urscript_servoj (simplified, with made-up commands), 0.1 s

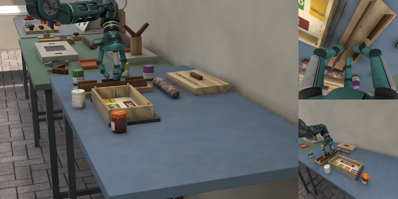R joints -44 18 73 -37 -107 -71, 393 212 73, -1 0 -100, -32 95 0, 30, tips 0 -23 153, 20 12 152, -20 12 152. Torso joints 811. Base. Camera 575 -1552 491, -3 96 -28, 100 3 -2
servoj([-0.7634, 0.3210, 1.2724, -0.6503, -1.8679, -1.2425])
rq_move(203)
set_thumb([0.000, -0.023, 0.153])
set_index([0.020, 0.012, 0.152])
set_middle([-0.020, 0.012, 0.152])
set_torso([0.811])
set_base([0.000, 0.000, 0.0000])

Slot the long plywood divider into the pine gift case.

servoj([-0.7680, 0.3235, 1.2475, -0.6513, -1.8559, -1.2155])
set_thumb([0.000, -0.024, 0.152])
